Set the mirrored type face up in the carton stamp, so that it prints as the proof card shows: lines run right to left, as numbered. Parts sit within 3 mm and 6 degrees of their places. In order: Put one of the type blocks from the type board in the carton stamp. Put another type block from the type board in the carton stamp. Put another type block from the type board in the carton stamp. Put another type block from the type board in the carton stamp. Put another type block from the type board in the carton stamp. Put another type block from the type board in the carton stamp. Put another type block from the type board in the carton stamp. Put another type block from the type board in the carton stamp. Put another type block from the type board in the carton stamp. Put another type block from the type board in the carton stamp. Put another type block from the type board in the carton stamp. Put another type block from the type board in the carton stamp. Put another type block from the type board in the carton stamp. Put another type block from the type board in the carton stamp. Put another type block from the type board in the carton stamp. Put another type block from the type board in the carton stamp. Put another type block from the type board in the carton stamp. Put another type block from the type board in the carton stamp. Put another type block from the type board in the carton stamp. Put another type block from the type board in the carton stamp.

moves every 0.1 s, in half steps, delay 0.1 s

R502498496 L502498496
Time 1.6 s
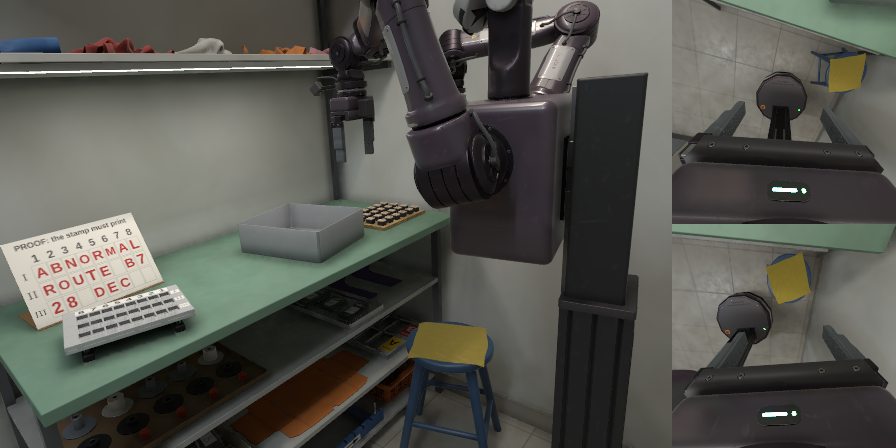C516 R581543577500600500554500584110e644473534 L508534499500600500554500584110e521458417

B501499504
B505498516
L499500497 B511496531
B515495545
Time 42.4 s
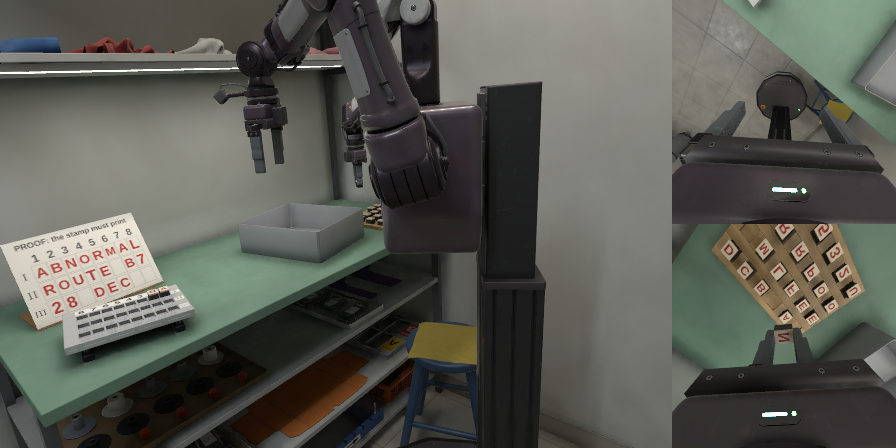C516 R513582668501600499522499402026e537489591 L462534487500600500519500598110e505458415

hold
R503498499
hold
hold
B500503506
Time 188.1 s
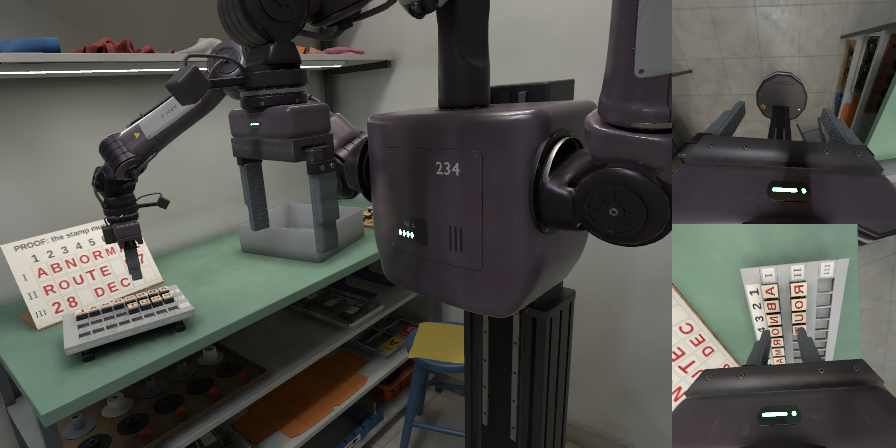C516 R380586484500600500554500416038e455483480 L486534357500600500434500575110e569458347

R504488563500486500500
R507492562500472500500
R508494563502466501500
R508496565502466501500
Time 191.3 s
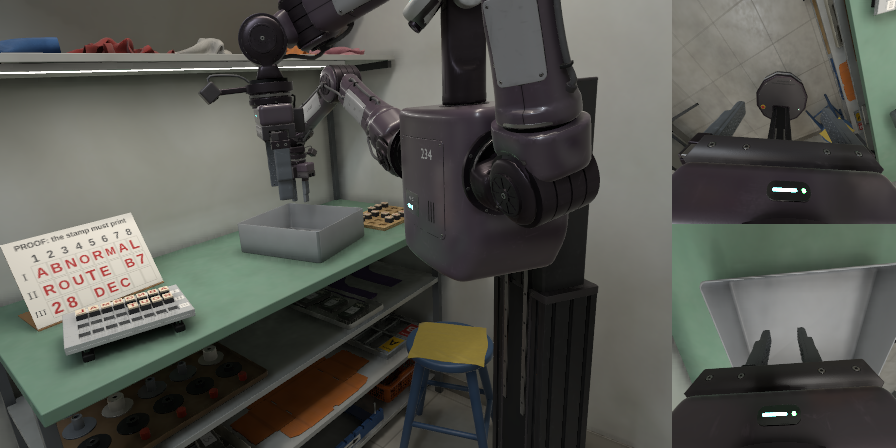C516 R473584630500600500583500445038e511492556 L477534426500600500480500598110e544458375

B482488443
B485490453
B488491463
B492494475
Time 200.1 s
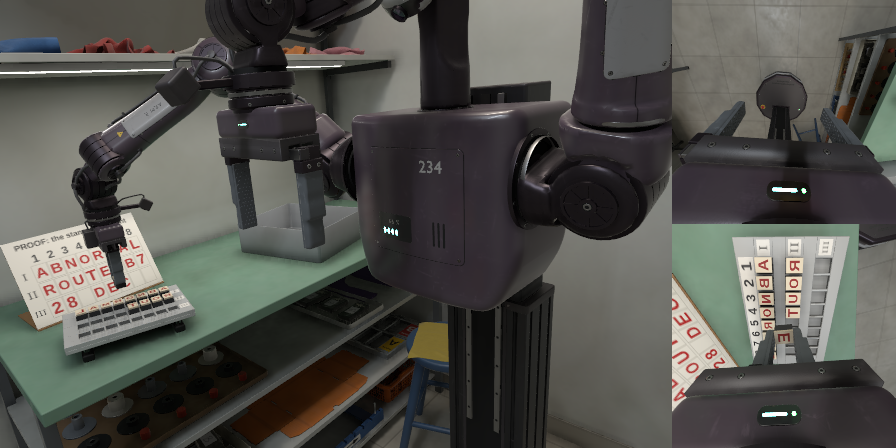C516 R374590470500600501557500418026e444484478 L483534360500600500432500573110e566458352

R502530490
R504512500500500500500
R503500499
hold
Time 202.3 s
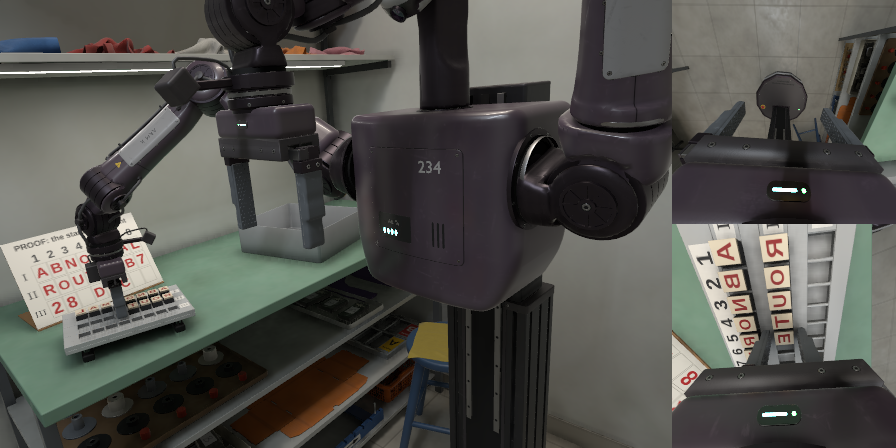C516 R374604468501600500553500415038e440490479 L483534360500600500432500573110e566458352

hold
R503484499
R502468501
R503450508
R503438517
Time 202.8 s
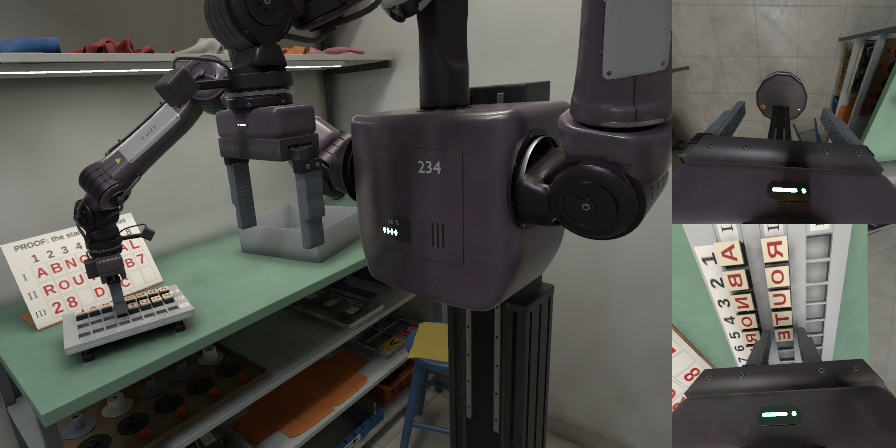C516 R374599468501600500553500415038e442487479 L483534360500600500432500573110e566458352

R503438537
R502448554
R500462566
R502474573500496500500
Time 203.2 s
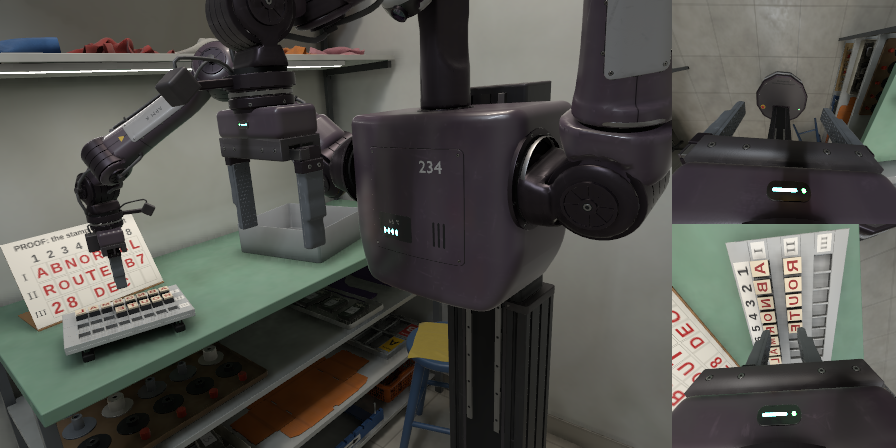C516 R373587478500600500553500415038e447482481 L483534360500600500432500573110e566458352

R502482573500484500500
R503488576502470501500
R502492578502464501500
R503494576500464500500
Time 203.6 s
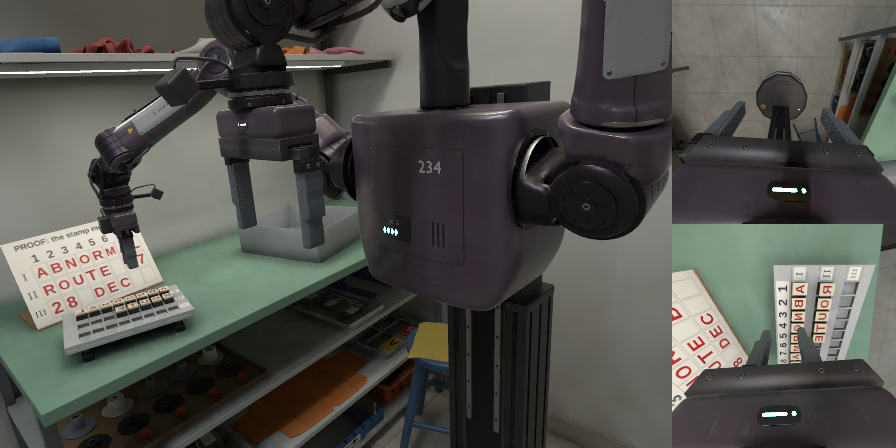C516 R373584495500600500566500425038e448482483 L483534361500600500432500573110e566458352

R503496576500464500500
R500498577499464502500
R500498577499464502500
R503498576500464500500
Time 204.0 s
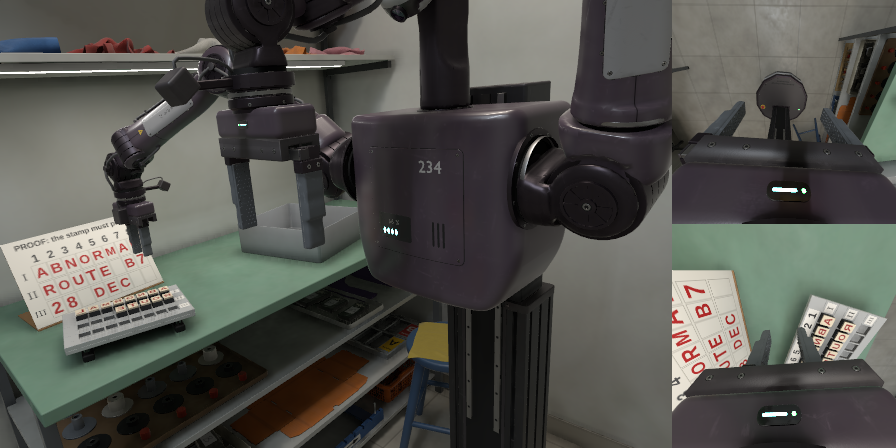C516 R373584512500600499585500447038e447486486 L483534360500600500432500573110e566458352

R503498576502464501500
R503498576502464501500
R503498576500466500500
R503498576500466500500
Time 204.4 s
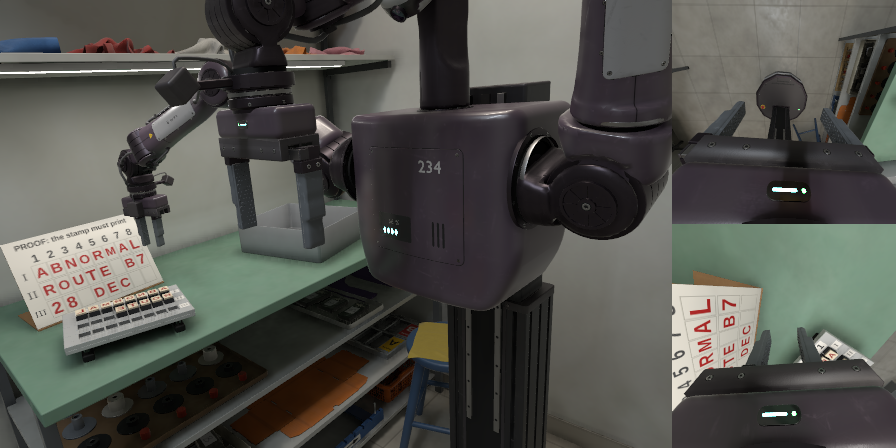C516 R372584529500600500596500472038e444492490 L483534360500600500432500573110e566458352

R502498572502464501500
R503498561502464501500
R502498543500464500500
R503498528499466502500
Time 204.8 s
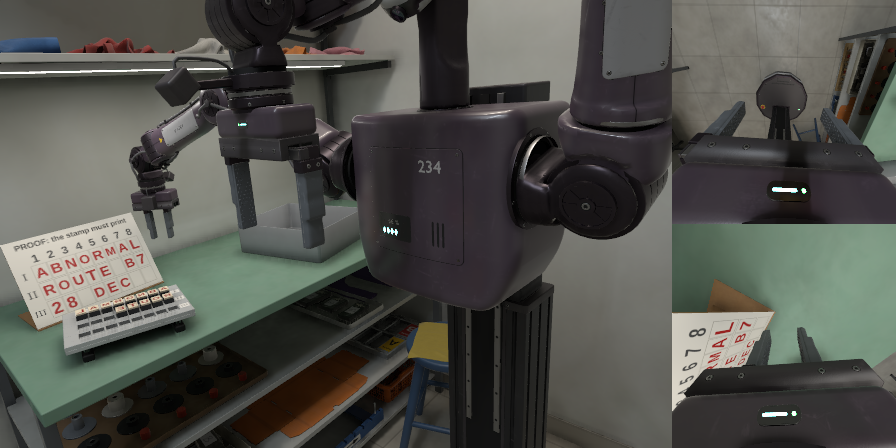C516 R372584544500600500600500500038e443501495 L483534361500600500432500573110e566458352

R503498512499480502500
hold
hold
hold
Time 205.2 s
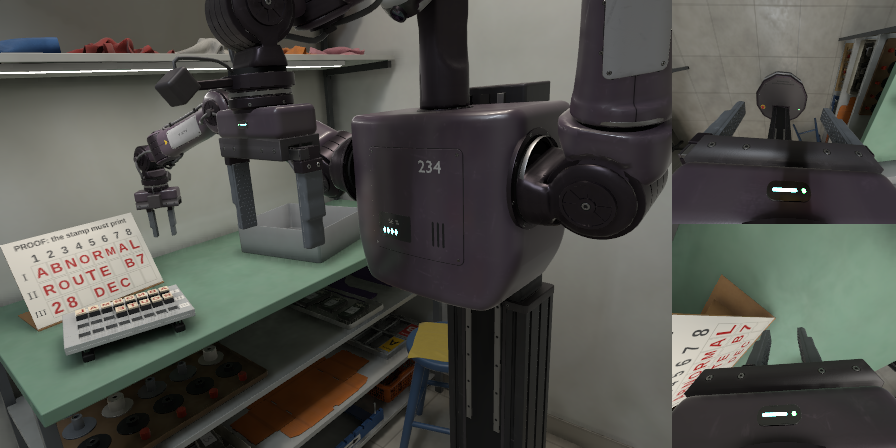C516 R372584547500600500599500513038e443502496 L483534360500600500432500573110e566458352

hold
hold
B499498495
B498495485
R504498502 B498491474
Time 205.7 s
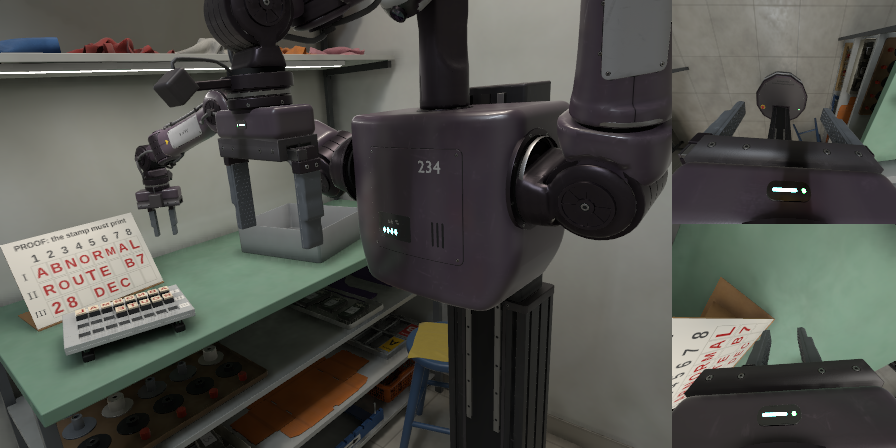C516 R374583551500600500599500511038e444502499 L481534362500600500433500574110e564458353

R503500503500500500500 B497488464
B495485455
B494482447
B493480440
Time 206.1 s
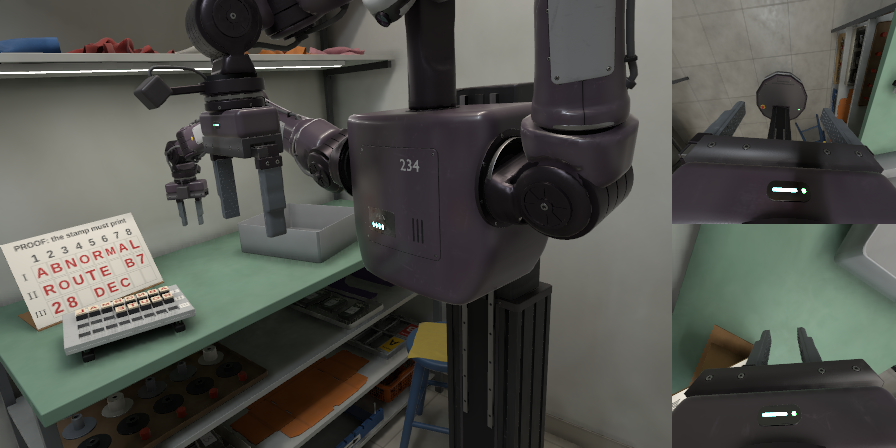C516 R390584580500600500600500497038e452502519 L470534379500600500444500583110e551458358

B492478434
B491476429
B491475425
B491475423
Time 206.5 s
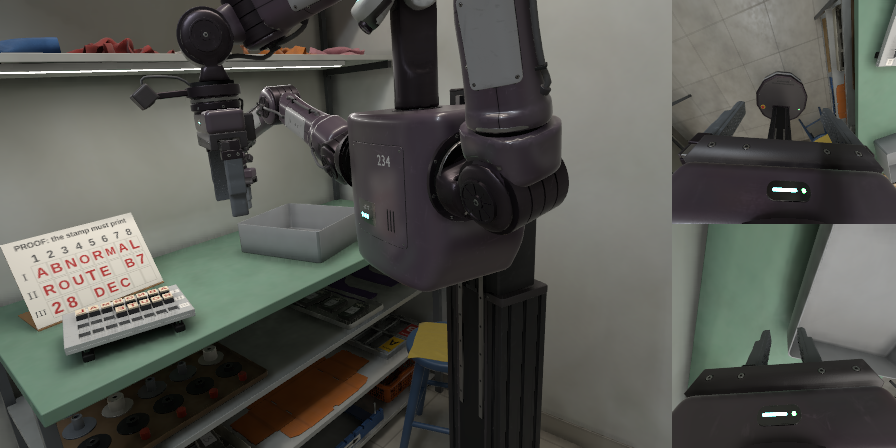C516 R423584622500600500597500475038e471502549 L458534408500600500463500593110e533458370

B491475423
B491475424
B492476427
B492477430
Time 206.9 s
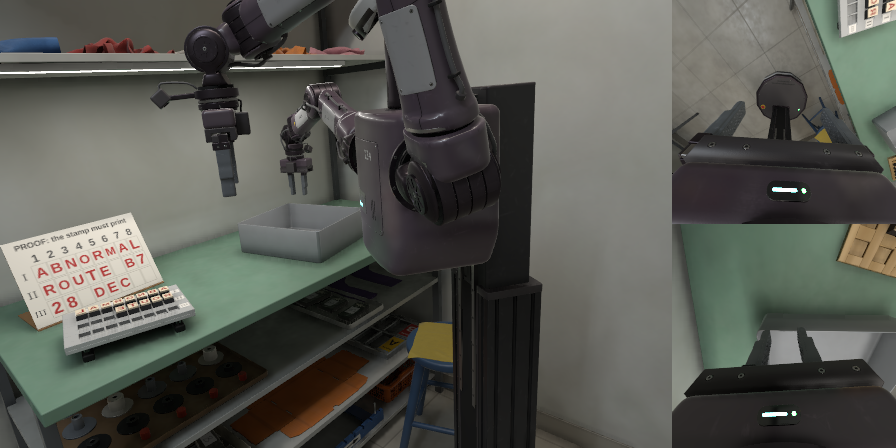C516 R469584657500600500588500453038e498502575 L452534441500600500486500599110e516458386

B492479436
B493481443
B495483450
B496486458
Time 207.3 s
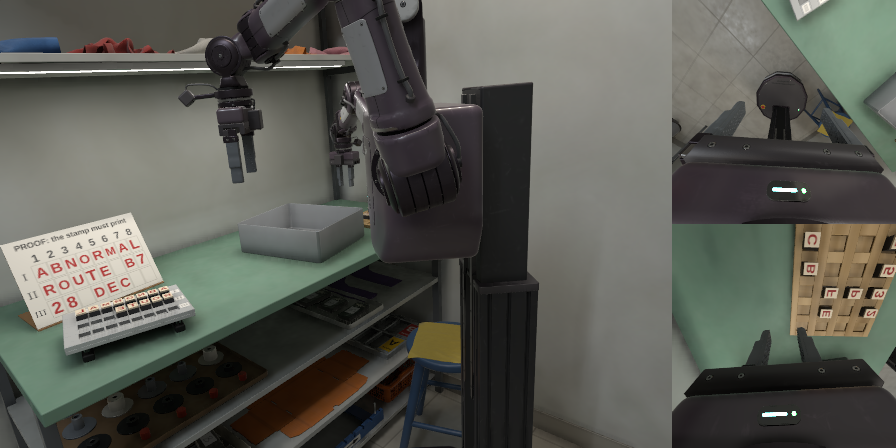C516 R510584677500600500578500438038e522501590 L454534468500600500505500600110e506458402

B497490468
B498493479
B499496489
hold
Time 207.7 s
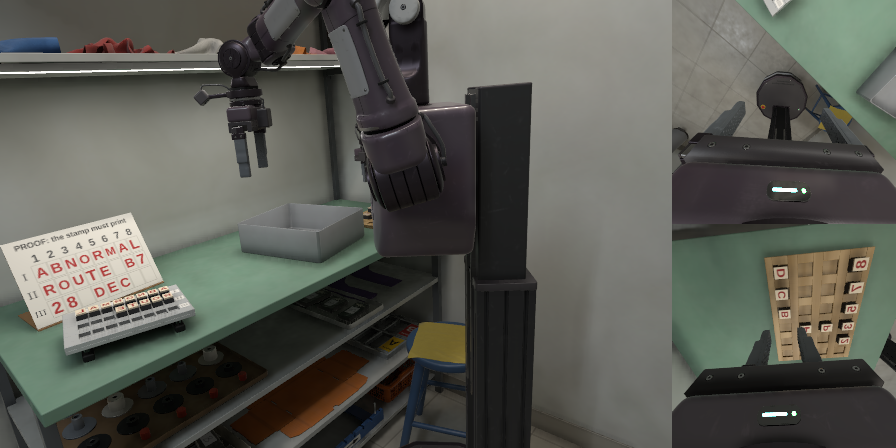C516 R526584683500600500573500432038e533501595 L455534478500600500512500599110e502458409

hold
hold
hold
hold
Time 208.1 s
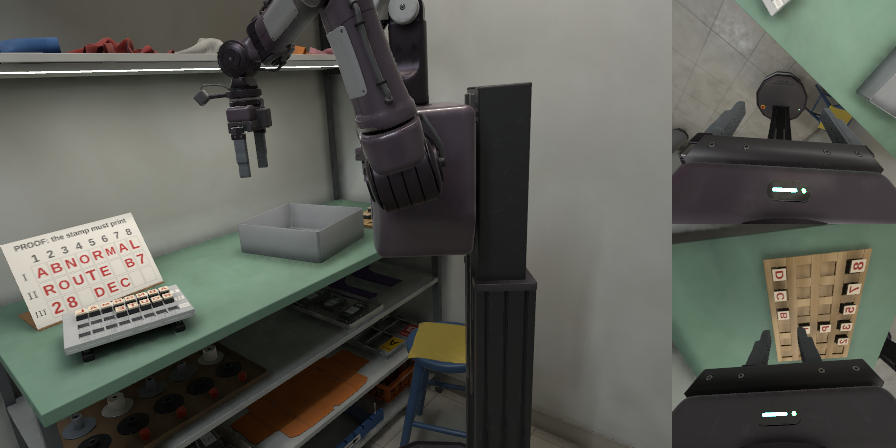C516 R526584682500600500573500432038e533502595 L455534477500600500512500599110e503458409

hold
hold
hold
R497520492
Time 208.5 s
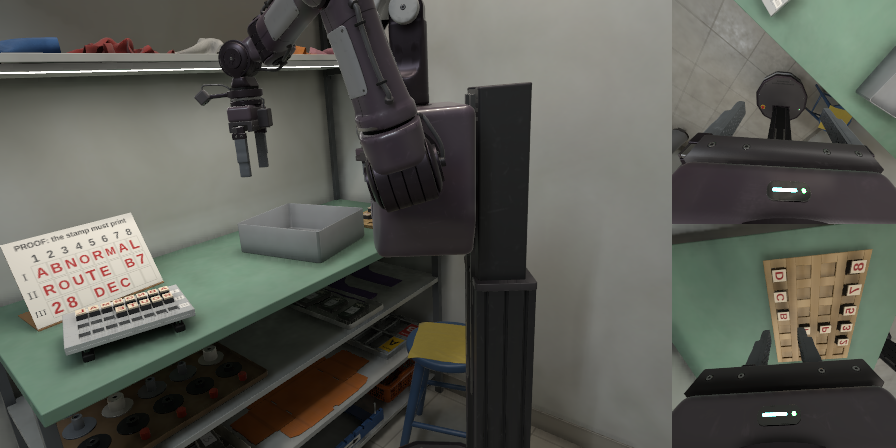C516 R526584682500600500573500432038e533502595 L455534478500600500512500599110e502458409

R495548491
R497576492
R498592495
R500586496
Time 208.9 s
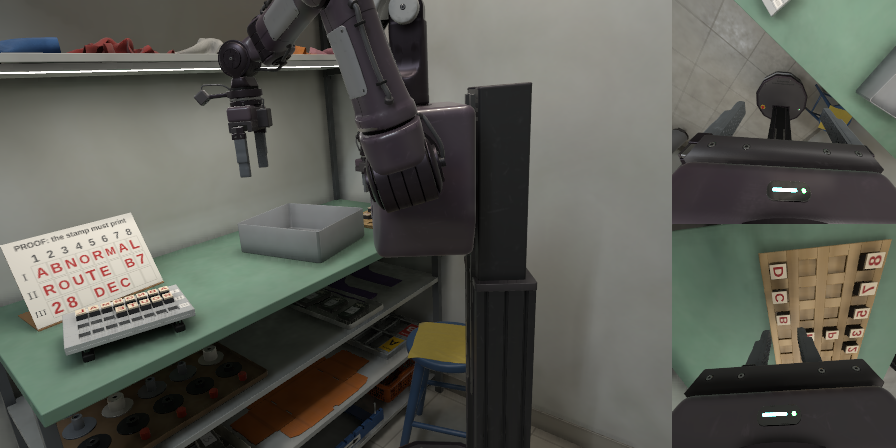C516 R525602681500600499574500432038e532509598 L455534478500600500512500599110e502458409

R502568496
R502544496
R502524496
hold
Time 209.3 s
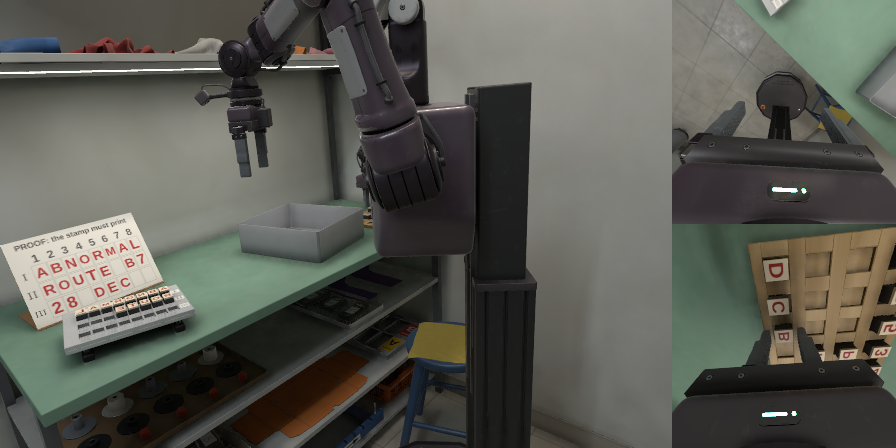C516 R525611681500600500573500432038e531517600 L455534478500600500512500599110e503458409

R502500496
hold
R502498495500500500482
hold
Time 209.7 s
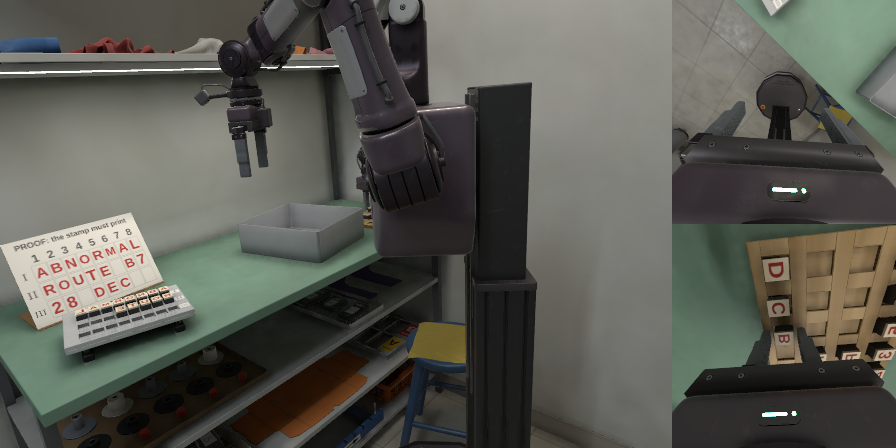C516 R525612681500600500573500432038e531517600 L455534478500600500512500599110e503458409

hold
hold
hold
hold
R502490496500500500493
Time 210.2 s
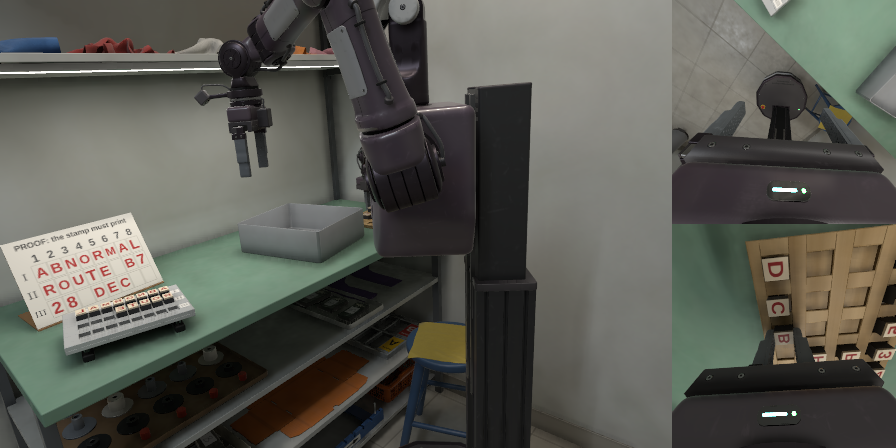C516 R525612681500600500573500432026e531517600 L455534477500600500512500599110e503458409

R502478496500500500504
R502464495
R501448494
R497436492
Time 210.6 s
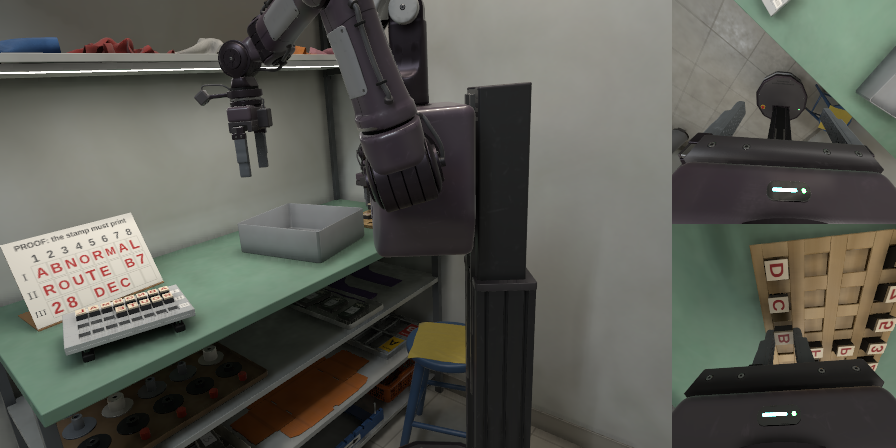C516 R525605681500600500573500432026e531512599 L455534478500600500512500599110e503458409

R493432490
R486432487
R477436483
R469442477
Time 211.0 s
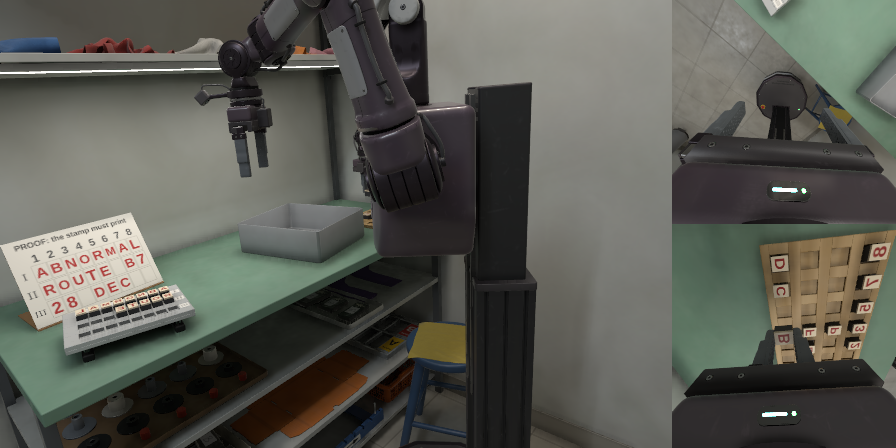C516 R521590679500600500573500432026e530501595 L455534477500600500512500599110e503458409

R461452471
R451464467500508500500
R446476464500520500500
R444486463500528500500
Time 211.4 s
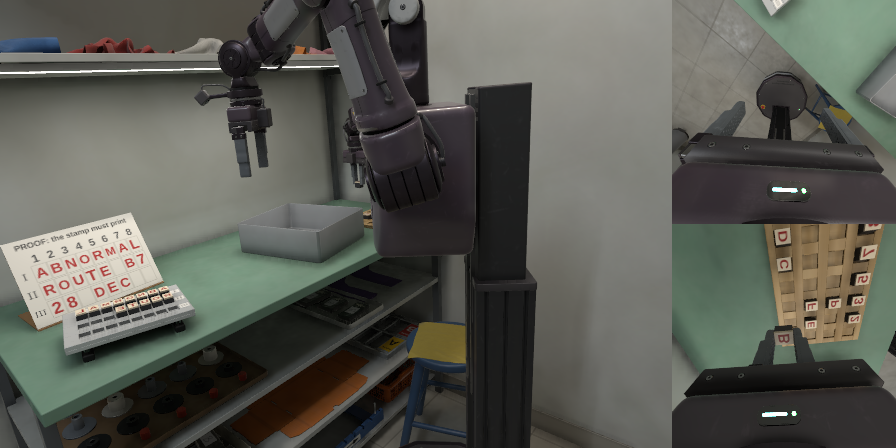C516 R510583673500600500568500427026e525492590 L455534477500600500512500599110e503458409

R442494463500530500500
R442496463500530500500
R444498463499532502500
R448498465499532502500
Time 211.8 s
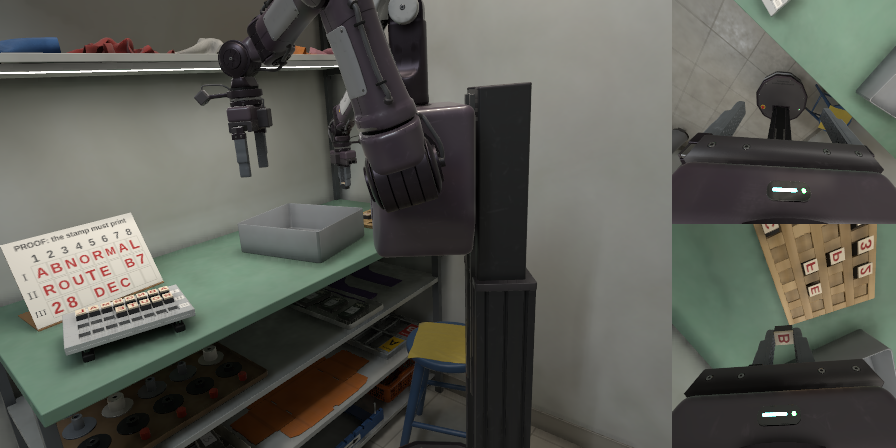C516 R496582664500600500546500411026e521488586 L455534477500600500512500599110e503458409

R455496468500530500500
R465496475500530500500
R475496482502530501500
R487498490500524500500
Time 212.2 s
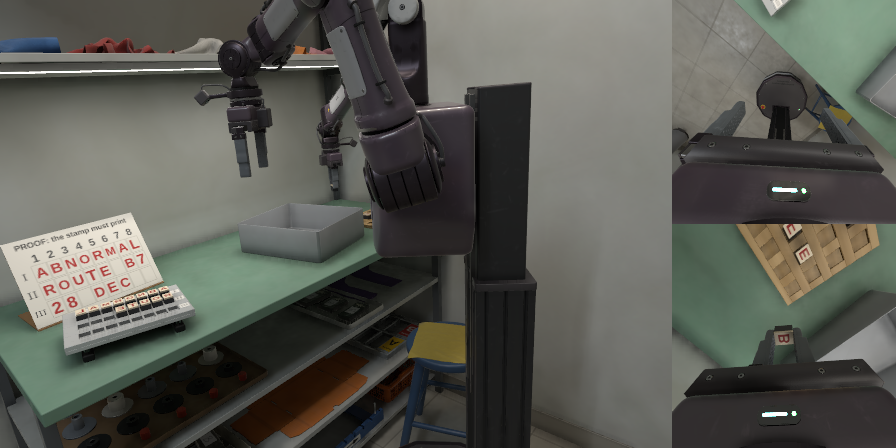C516 R488582660500600500527500404026e519486584 L455534477500600500512500599110e503458409

hold
hold
R503498497
R503498497502500501500
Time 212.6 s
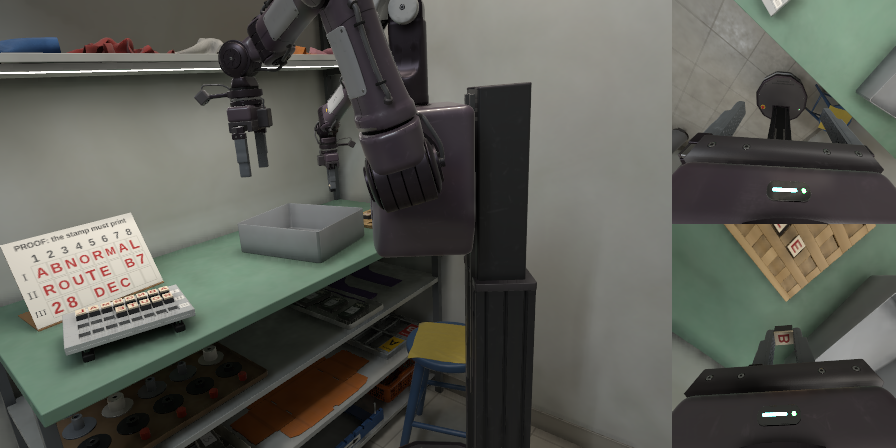C516 R488582659500600500522499402026e519486584 L455534478500600500512500599110e503458409

R502498496
hold
B500501502
B501505510
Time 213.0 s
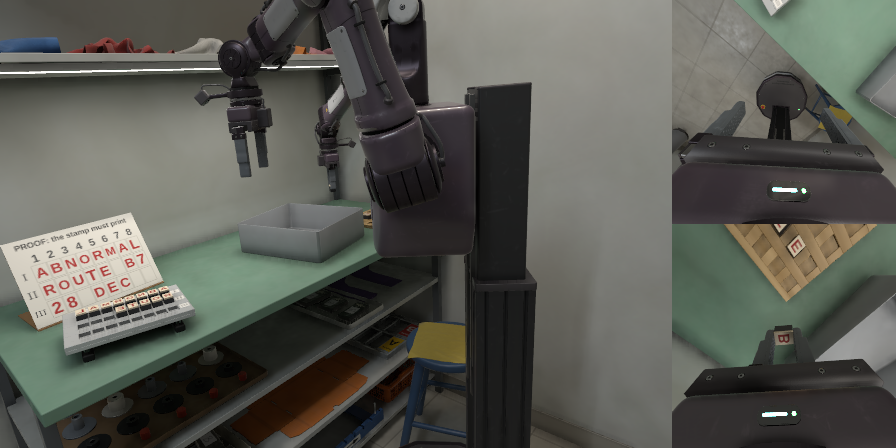C516 R487582659500600500522500402026e519486584 L455534477500600500512500599110e503458408

B502510521
B503515532
B504519542
B504523550
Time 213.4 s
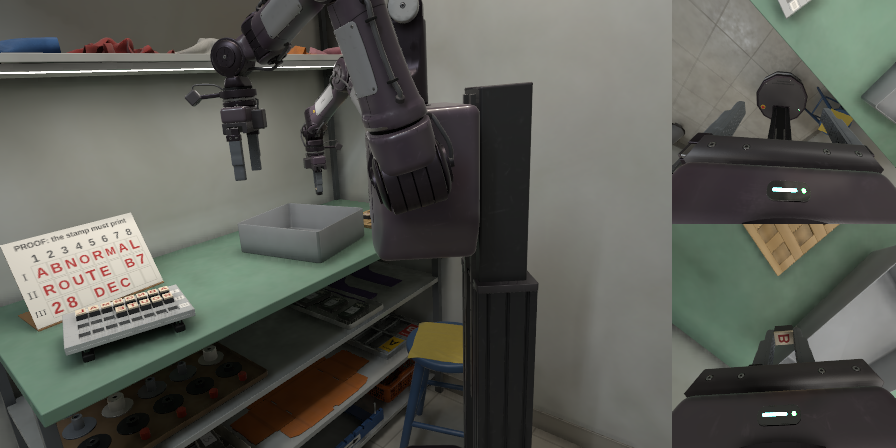C516 R468582647500600500531500405026e507486575 L453534463500600500502500600110e507458398

B504527558
B505530565
B505532570
B505534573
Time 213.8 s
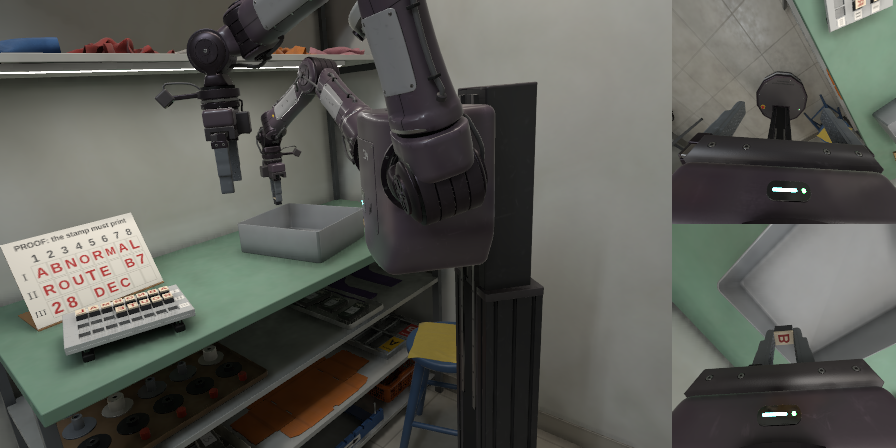C516 R431582615500600500549500413026e483486552 L453534431500600500483500599110e518458379

B505536576
B506536577
B506535576
B505534574
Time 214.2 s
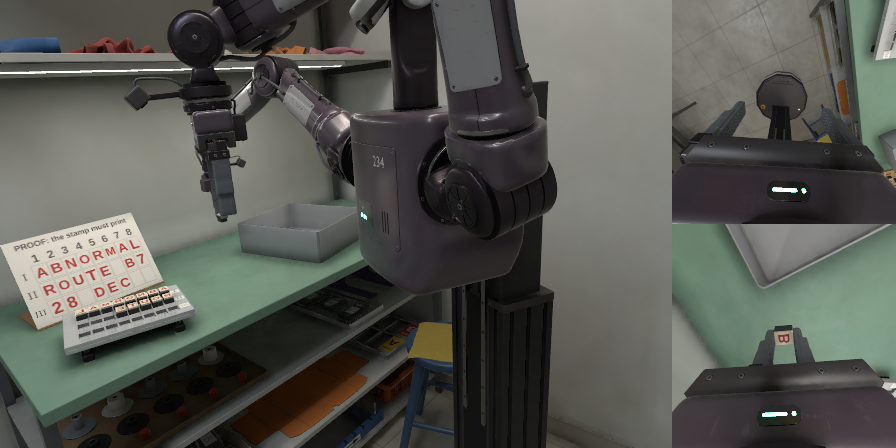C516 R396582566500600500568500427026e462486518 L460534393500600500460500592110e536458358

B504532569
B504530564
B505526557
B504522549
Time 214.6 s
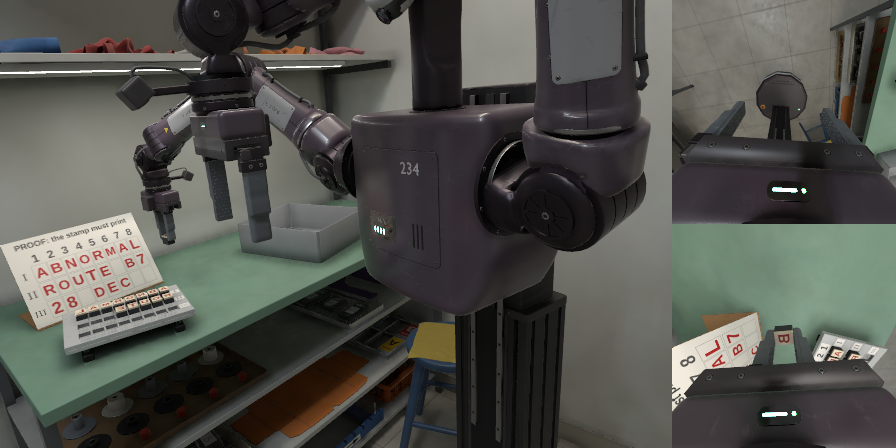C516 R377582521500600500582500442026e450486487 L474534364500600500442500582110e556458345

B503518541
B503514531
B502509520
B501504509
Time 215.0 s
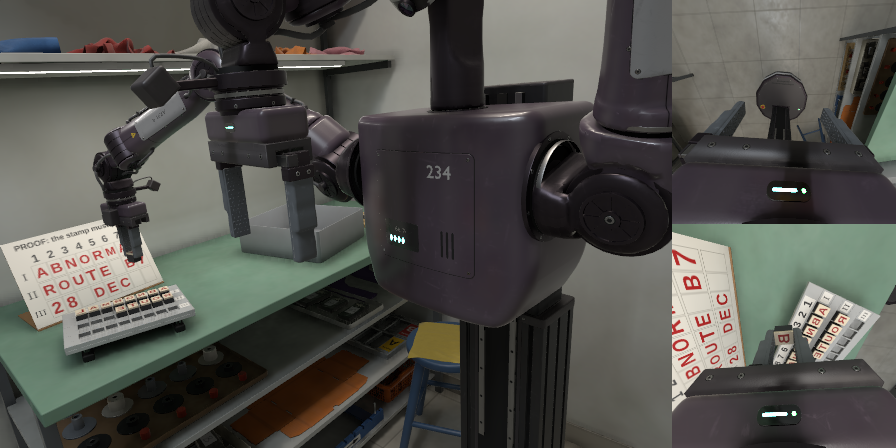C516 R370582497500600500587500451026e447486470 L483534351500600500434500575110e566458340

hold
hold
hold
hold
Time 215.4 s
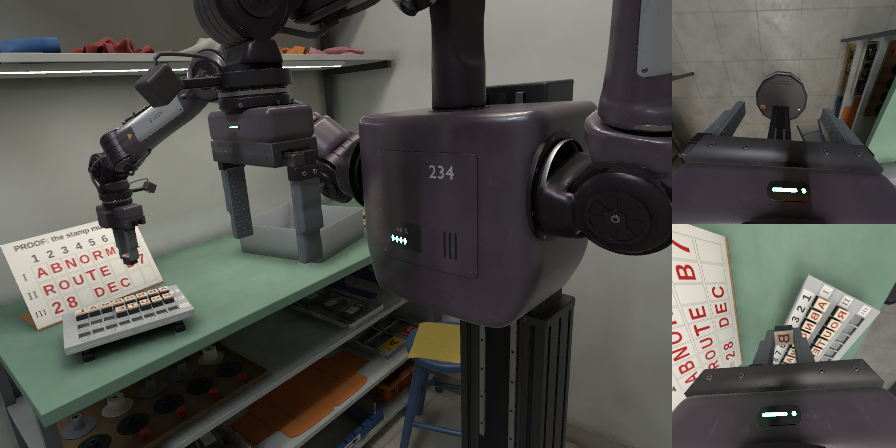C516 R370583497500600500587500451026e447486470 L483534351500600500434500575110e566458340

hold
hold
hold
hold
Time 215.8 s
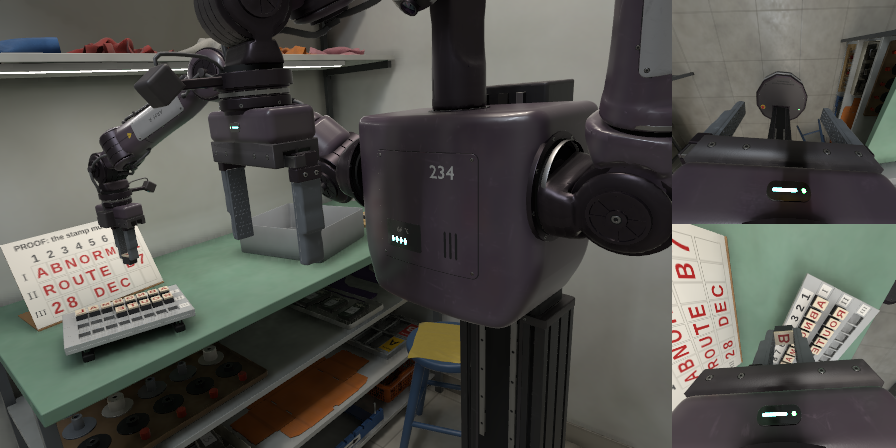C516 R370582496500600500587500451026e447486470 L483534350500600500434500575110e566458340

R500498485500506500500
R496496465500514500500
R493496444500522500500
R490500430500528500500
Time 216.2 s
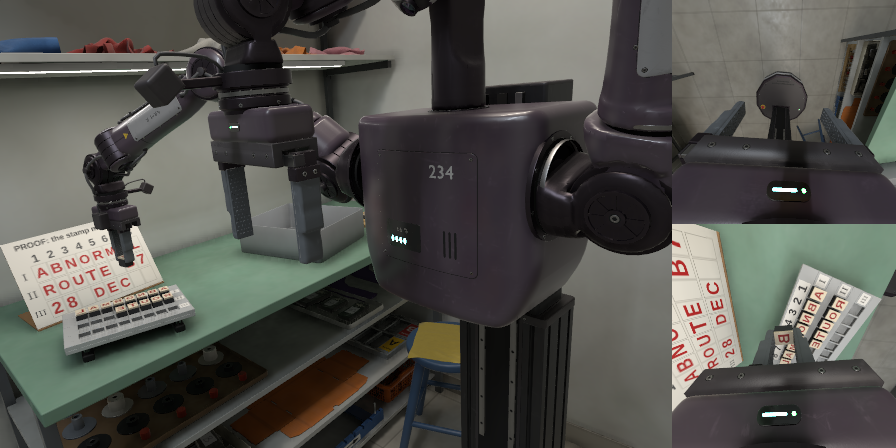C516 R368582489500600500582500442026e446485468 L483534351500600500434500575110e566458340

R487504422500530500500
R487508419500532500500
R487518422499532502500
R489528429499530502500
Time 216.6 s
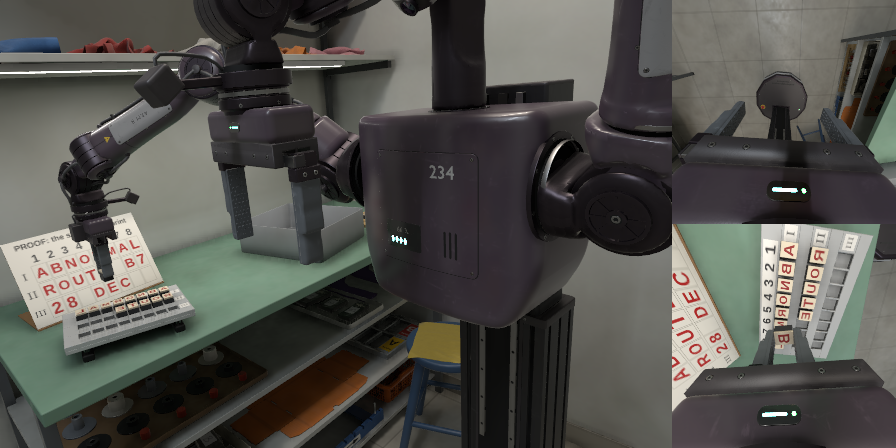C516 R365585471500600500565500424026e444487463 L483534350500600500434500575110e566458340

R492540441500524500500
R493546457500518500500
R499540478499510502500
R502526492
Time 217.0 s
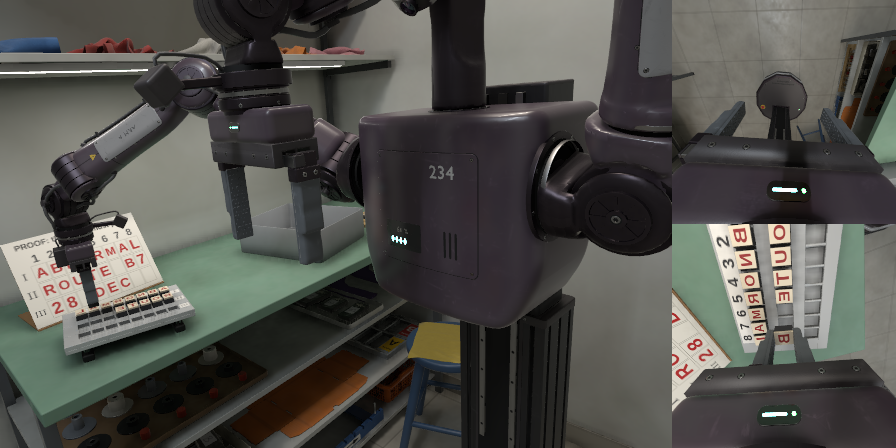C516 R363595462500600500554500416026e439492460 L483534350500600500434500575110e566458340

R503510497
R504500500500500500500
hold
hold
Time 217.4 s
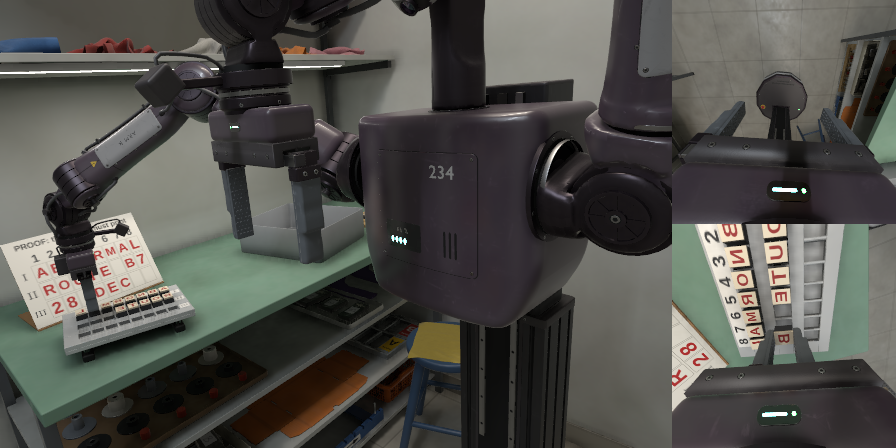C516 R363596462500600500554500416026e439493460 L483534351500600500434500575110e566458340

R503512499
R503524499
R502526501
R502522501
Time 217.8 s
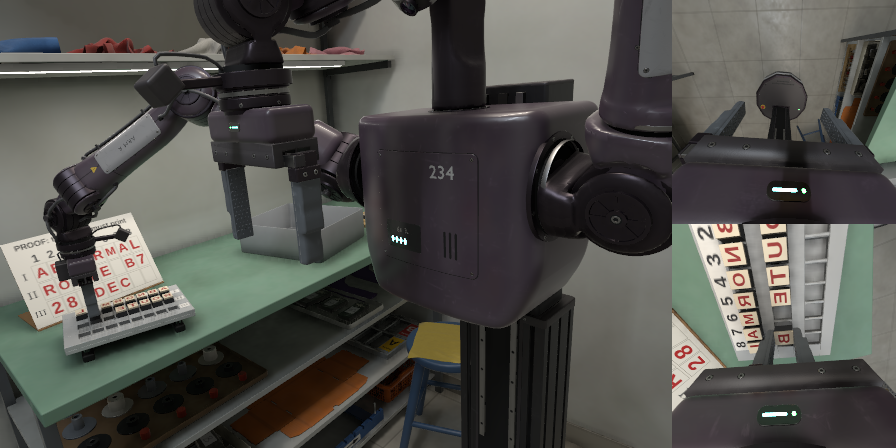C516 R363601461500600500554500416026e438495460 L483534351500600500434500575110e566458340

R503516499
R504510500500500500512
R504504500
hold
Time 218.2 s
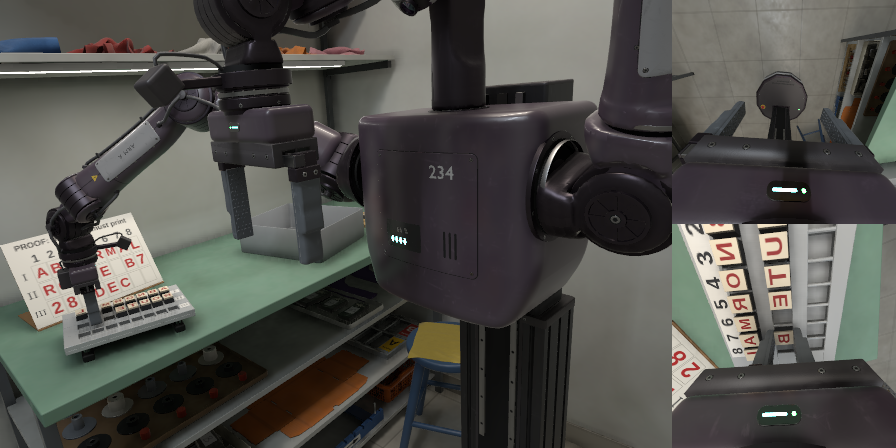C516 R363604461500600500554500416026e437497460 L483534351500600500434500575110e566458340

hold
hold
hold
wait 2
R503484499
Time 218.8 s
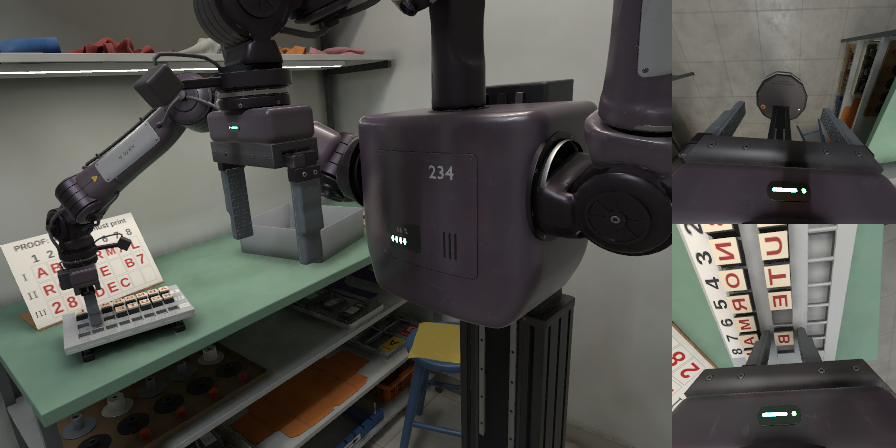C516 R363604461500600500554500416038e437497460 L483534351500600500434500575110e566458340

R502468501
R504450506
R506440516
R509440533
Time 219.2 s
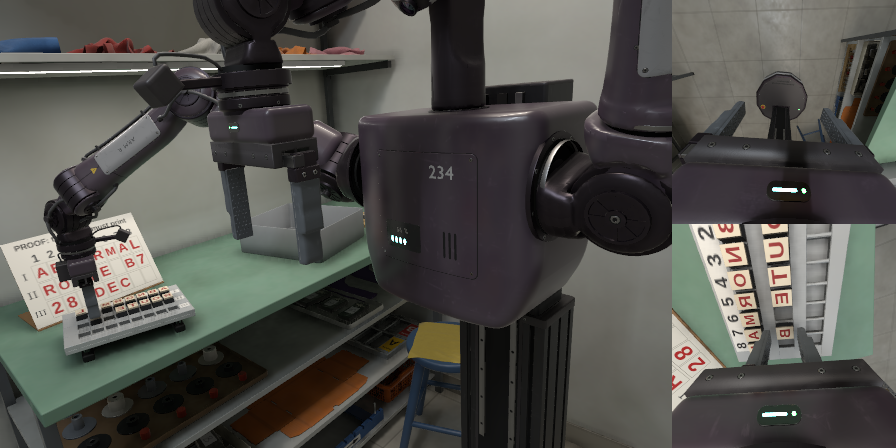C516 R363596462500600500554500416038e440492461 L483534351500600500434500575110e566458340

R512448550
R513460563
R514472570500498500500
R515482573500486500500
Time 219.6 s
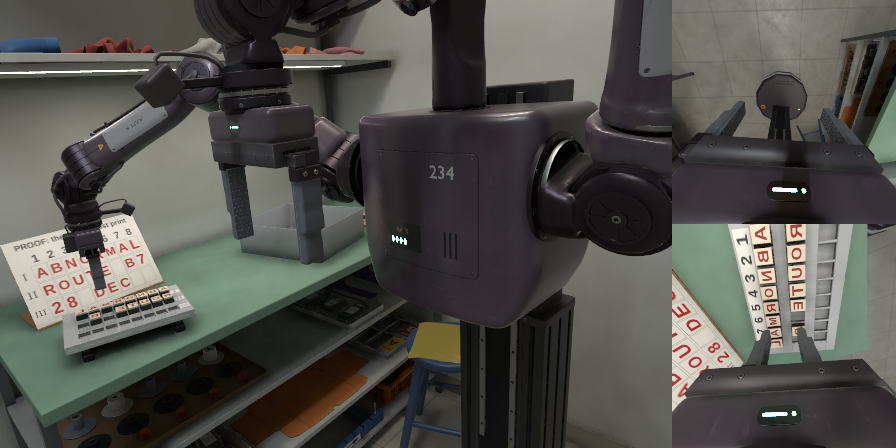C516 R365586474500600500554500416038e444488465 L483534351500600500434500575110e566458340

R515486573500472500500
R515490573500466500500
R515494573500464500500
R515498573502464501500
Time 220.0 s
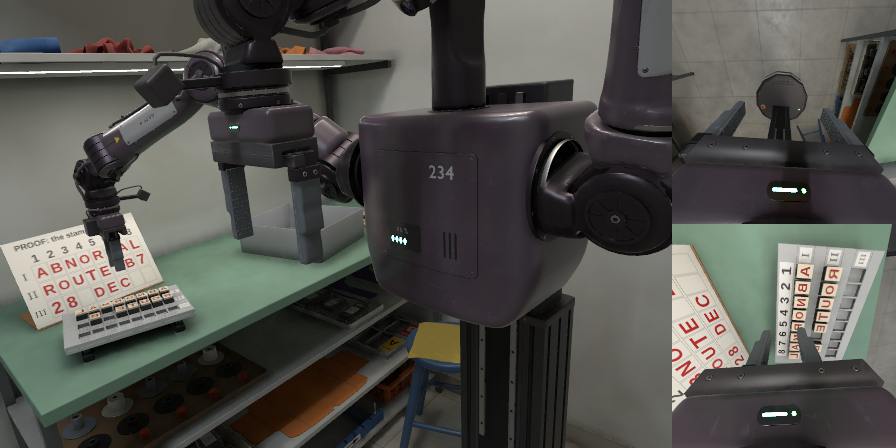C516 R368584491500600500570499429038e445488470 L483534351500600500434500575110e566458340

R514498575502466501500
R516498576500466500500
R516498576499464502500
R517498574500466500500
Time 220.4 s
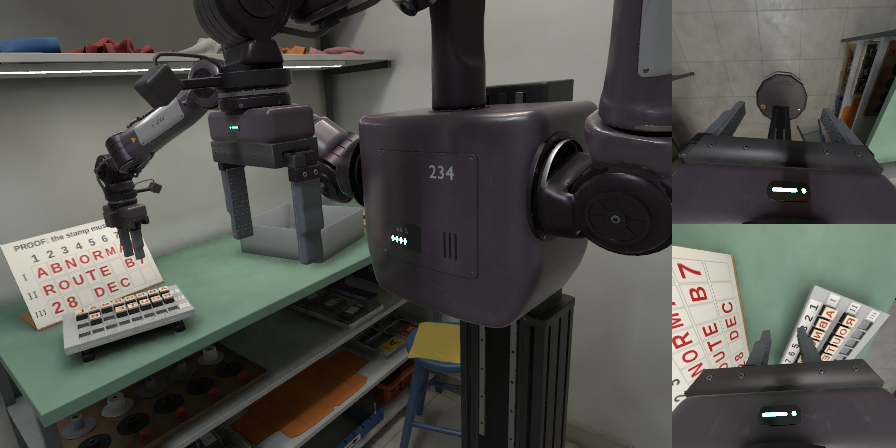C516 R370584508500600500587500451038e446491475 L483534351500600500434500575110e566458340

R515496573500466500500
R515498573500466500500
R515498573500466500500
R514498566502466501500
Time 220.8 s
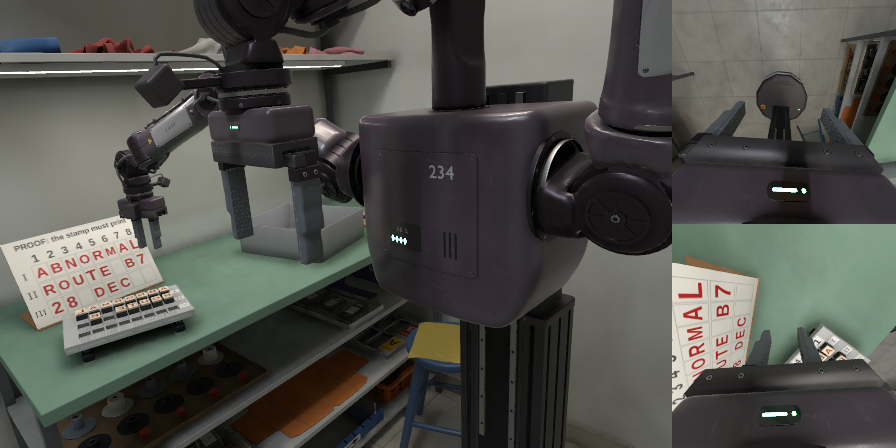C516 R373584527500600499598499479038e445497481 L483534351500600500434500575110e566458340

R513498559502466501500
R511498543500466500500
R508498526499468502500
R506498511500480500500
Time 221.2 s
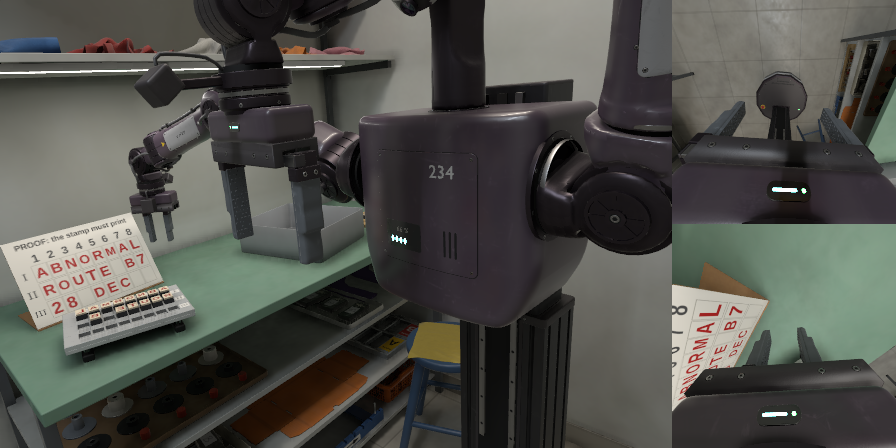C516 R375584536500600500600500503038e446503486 L483534351500600500434500575110e566458340

hold
hold
hold
hold
